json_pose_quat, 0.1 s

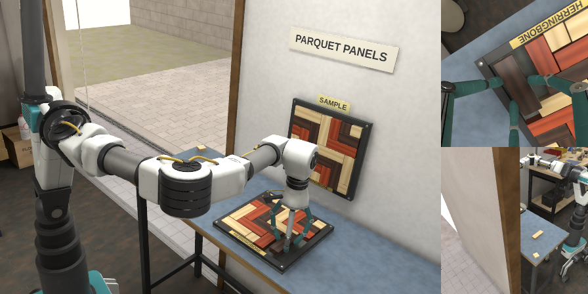R 526 -549 49, 0 0 -100, 77 64 0, 42, tips 0 -27 199, 26 15 200, -23 12 199. Base. Camera -162 -1114 797, 53 71 -46, 81 -58 5
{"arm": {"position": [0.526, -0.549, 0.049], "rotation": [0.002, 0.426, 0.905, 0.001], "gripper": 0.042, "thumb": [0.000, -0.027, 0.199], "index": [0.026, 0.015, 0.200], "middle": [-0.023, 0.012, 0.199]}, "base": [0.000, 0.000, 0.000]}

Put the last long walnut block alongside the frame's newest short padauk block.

{"arm": {"position": [0.526, -0.547, 0.038], "rotation": [0.001, 0.428, 0.904, -0.002], "gripper": 0.027, "thumb": [0.000, -0.025, 0.199], "index": [0.018, 0.010, 0.198], "middle": [-0.017, 0.014, 0.198]}}
